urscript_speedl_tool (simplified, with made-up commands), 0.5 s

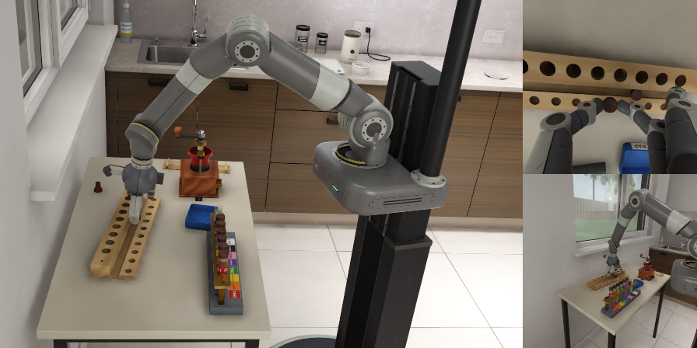R -279 985 1611, -11 99 10, -2 -10 99, 20, tips 0 -22 176, 30 103 173, 0 21 178, -30 105 172. Base. Camera 1059, 4 45 89, 100 -9 0

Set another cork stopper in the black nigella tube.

speedl(in_tool([-0.125, -0.035, -0.129, 0.10, 0.11, -1.09]), a=5)
rq_move(246)
set_thumb([0.000, 0.000, 0.000])
set_index([0.000, 0.000, 0.000])
set_middle([0.000, 0.000, 0.000])
set_ring([0.000, 0.000, 0.000])
set_base([0.000, 0.000, 0.000])
